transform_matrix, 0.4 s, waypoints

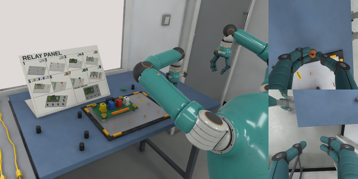R 445 -360 177, 0 1 -100, 100 -1 0, 34, tips 0 -26 146, 12 25 146, -12 25 147. L 500 -33 69, 1 0 -100, -94 33 -1, 11, tips 0 15 144, 12 -14 146, -12 -13 146. Base. Camera -207 775 623, 70 -55 -46, -58 -81 8
right matrix: 0.012 1.000 0.002 0.445 1.000 -0.012 0.009 -0.360 0.009 0.001 -1.000 0.177; gripper: 0.034; thumb: 0.000 -0.026 0.146; index: 0.012 0.025 0.146; middle: -0.012 0.025 0.147
left matrix: -0.331 -0.944 0.009 0.500 -0.944 0.331 -0.005 -0.033 0.001 -0.010 -1.000 0.069; gripper: 0.011; thumb: 0.000 0.015 0.144; index: 0.012 -0.014 0.146; middle: -0.012 -0.013 0.146
base: 0.000 0.000 0.000

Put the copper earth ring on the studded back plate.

right matrix: 0.012 1.000 0.001 0.445 1.000 -0.012 0.009 -0.359 0.009 0.001 -1.000 0.177; gripper: 0.033; thumb: 0.000 -0.025 0.145; middle: -0.012 0.024 0.146
left matrix: -0.329 -0.944 0.010 0.501 -0.944 0.329 -0.006 -0.033 0.002 -0.012 -1.000 0.069; gripper: 0.000; thumb: 0.000 0.006 0.141; index: 0.012 -0.006 0.143; middle: -0.012 -0.008 0.143
base: 0.028 0.027 0.000
